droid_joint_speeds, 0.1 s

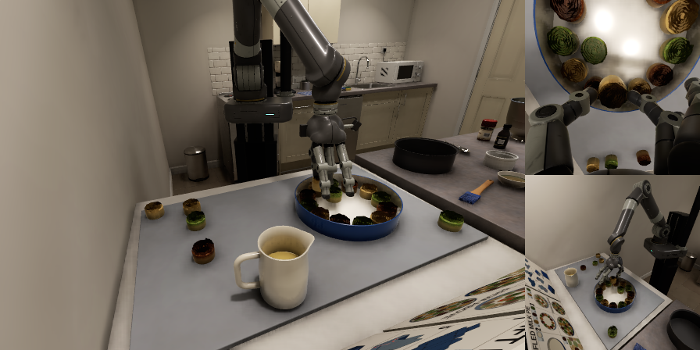R joints -6 36 28 106 -38 49 22, 538 258 122, 3 1 -100, 97 22 3, 46, tips 0 -36 175, 30 113 166, 0 33 178, -30 113 166. Torso joints 859. Base. Camera 1183 153 435, -90 -9 -43, -8 100 -4

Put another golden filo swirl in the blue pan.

[-0.12, 0.05, -0.03, -0.01, -0.03, -0.05, 0.14, 0.80, 0.000, 0.000, 0.000, 0.000, 0.000, 0.000, 0.000, 0.000, 0.000, 0.000, 0.000, 0.000, 0.000, 0.000, 0.000, 0.00]
